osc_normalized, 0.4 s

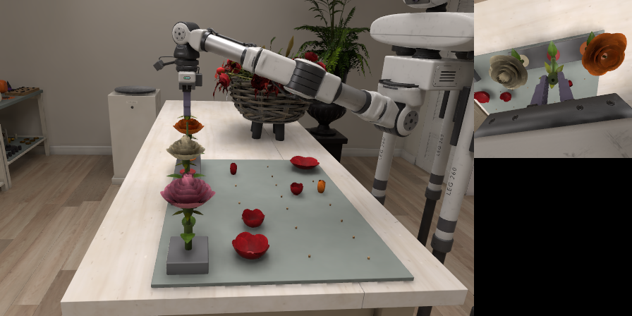R 852 -193 1142, 0 0 -100, -16 -99 0, 20. Base. Camera 1036 895 1381, -29 -90 -33, -96 29 4

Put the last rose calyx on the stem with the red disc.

[0.003, -0.007, -0.032, 0.000, 0.000, 0.000, 0.64, 0.000, 0.000, 0.000]
